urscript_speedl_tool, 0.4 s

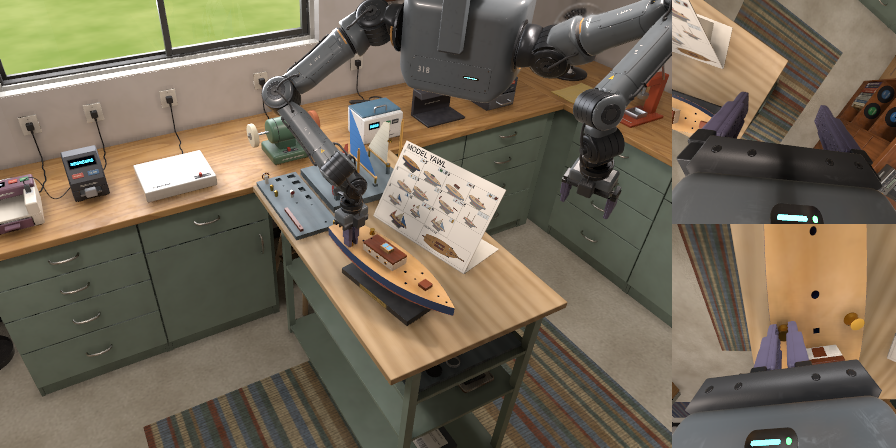R 49 1091 1344, 0 100 0, 77 0 63, 14. L 606 778 1103, 20 94 28, 77 3 -64, 94. Base. Camera 1237, 0 61 79, 100 0 0

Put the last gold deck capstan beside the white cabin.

speedl(in_tool([0.000, 0.000, 0.001, 0.00, 0.00, 0.01]), a=5) # right
rq_move(166) # right
speedl(in_tool([0.000, 0.000, 0.000, 0.00, 0.00, 0.00]), a=5) # left
rq_move(0) # left
set_base([0.000, 0.000, 0.000])
